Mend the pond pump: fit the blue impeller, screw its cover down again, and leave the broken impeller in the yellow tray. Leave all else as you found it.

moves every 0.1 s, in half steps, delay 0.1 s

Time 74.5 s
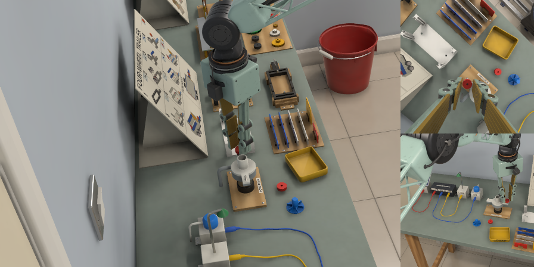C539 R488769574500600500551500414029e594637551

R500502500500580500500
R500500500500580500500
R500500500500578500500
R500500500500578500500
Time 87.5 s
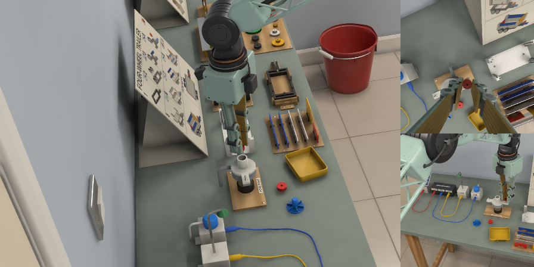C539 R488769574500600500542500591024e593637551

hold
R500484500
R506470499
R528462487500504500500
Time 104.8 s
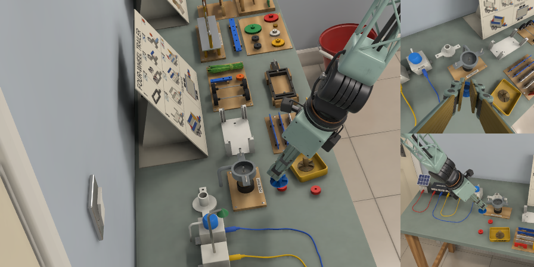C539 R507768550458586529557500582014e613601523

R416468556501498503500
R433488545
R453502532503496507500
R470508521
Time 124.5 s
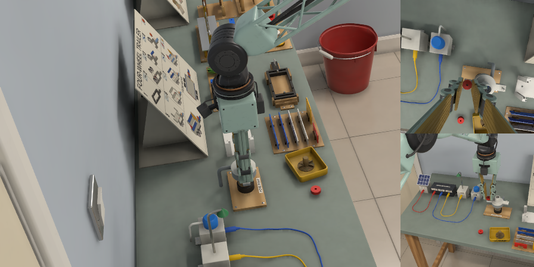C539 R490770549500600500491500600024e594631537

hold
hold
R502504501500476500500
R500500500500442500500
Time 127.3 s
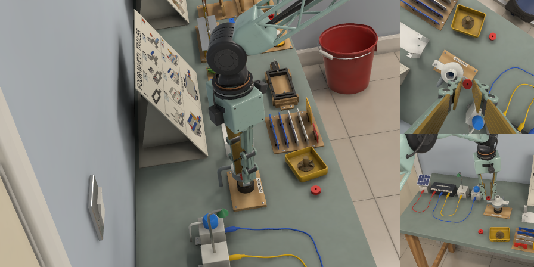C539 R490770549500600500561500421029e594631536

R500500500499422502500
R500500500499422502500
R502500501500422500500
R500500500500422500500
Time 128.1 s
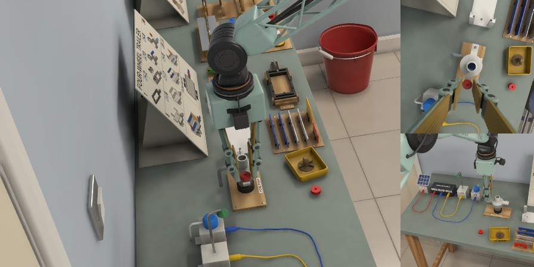C539 R490770549500600500595500532029e594631537

R500500500500422500500
R500500500500422500500
R500500500500422500500
R500500500499424502500
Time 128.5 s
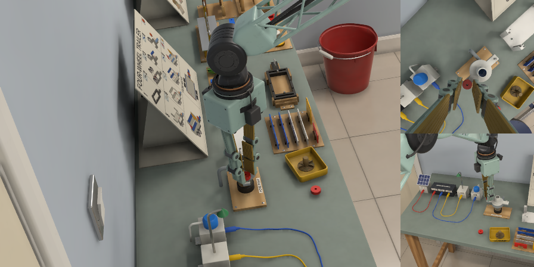C539 R490770549500600500560500580029e594631536

R500500500499452502500
R500500500500484500500
hold
R500500500500502500471
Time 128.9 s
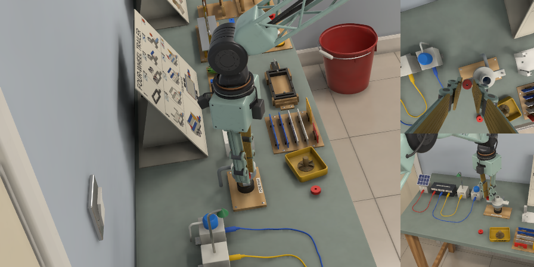C539 R490770549500600500533500594029e594631537

hold
hold
hold
R500502500500504500500
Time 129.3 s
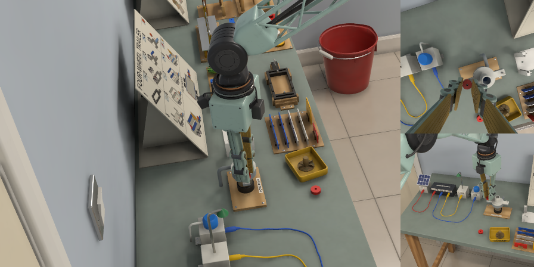C539 R490770549500600500534500594024e594631537

R500502500500530500500
R500502500500562500500
R500502500500578500500
R500502500500580500500
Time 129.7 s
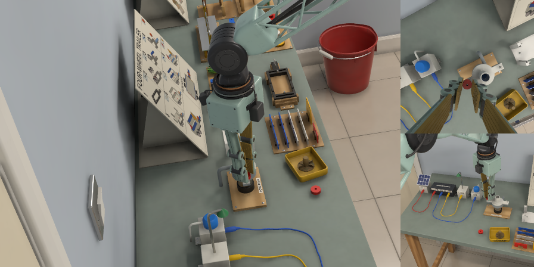C539 R490770549500600500562500578024e594631537

R500502500500578500500
R500502500500578500500
R500502500500578500500
R500502500500578500500
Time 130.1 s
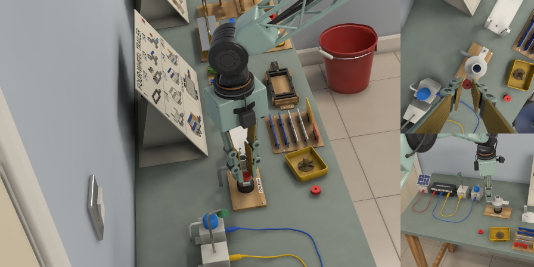C539 R490770549500600500598500520024e594631537

R500502500500580500500
R498502499500580500500
R498502499500578500500
R498502499500578500500
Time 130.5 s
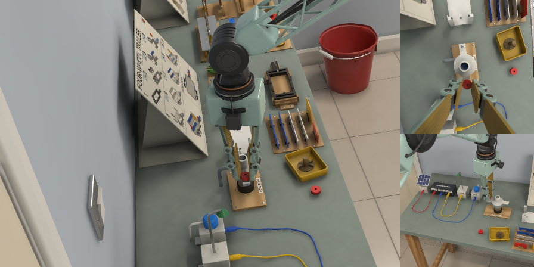C539 R490770549500600500594500467024e594631536

R497502501498580499500
R497502501498578499500
R497502501500578500500
R498502499501580503500
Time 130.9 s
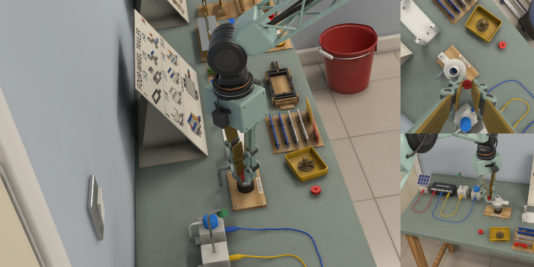C539 R490770549501600500558500419024e594631536

R497502501499580502500
R497502501500578500500
R497502501500578500500
R497502501500580500500
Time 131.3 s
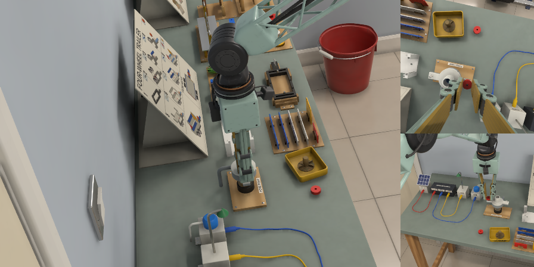C539 R490770549501600500500500400024e594631537

R497502501502580501500
R497502501500578500500
R499502502500578500500
R499502502500580500500
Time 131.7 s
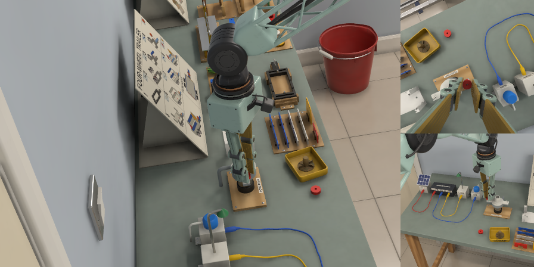C539 R490770549501600500436500423024e594631537

R499502502502580501500
R499502502502578501500
R499502502500578500500
R499502502500578500500
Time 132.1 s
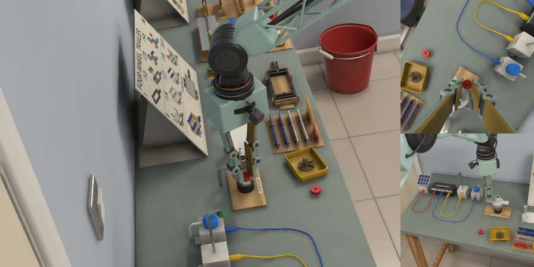C539 R490770549500600500403500475024e594631536

R499502502500580500500
R499502502500580500500
R499502502500578500500
R499502502500578500500
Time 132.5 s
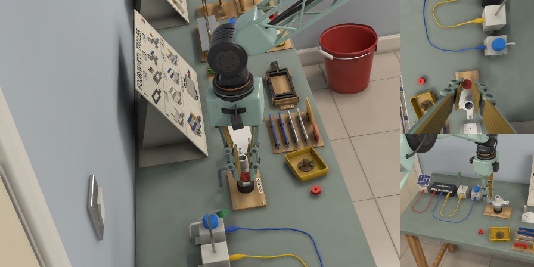C539 R490770549500600500404500529024e594631536

R499502502500580500500
R499502502500580500500
R499502502500578500500
R499502502500578500500
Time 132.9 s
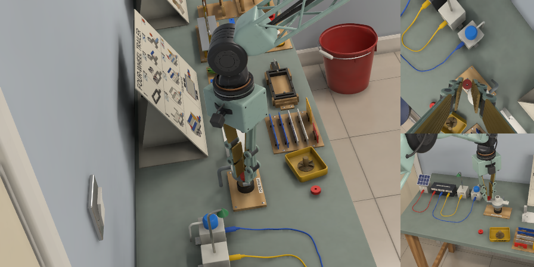C539 R490770549500600500439500579024e594631536

R499502502500578500500
R499502502500572500500
R499502502500542500500
hold
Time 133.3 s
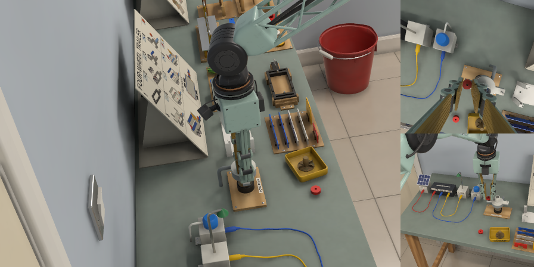C539 R490770549500600500489500599024e594631537

hold
R500502500500500500510
R500502500500500500506
hold
hold
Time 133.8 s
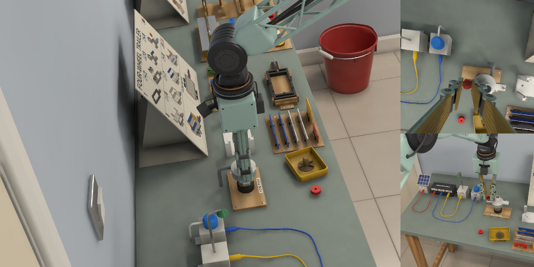C539 R490770549500600500492500600030e594631537

hold
R500498500502478501500
R500500500502444501500
R500500500500424500500
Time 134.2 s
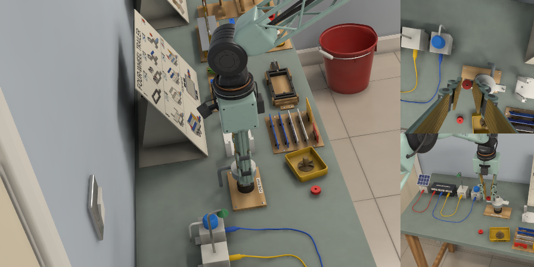C539 R490770549500600500471500596030e594631536

R499500502500420500500
R500500500500420500500
R500500500500422500500
R500500500500422500500
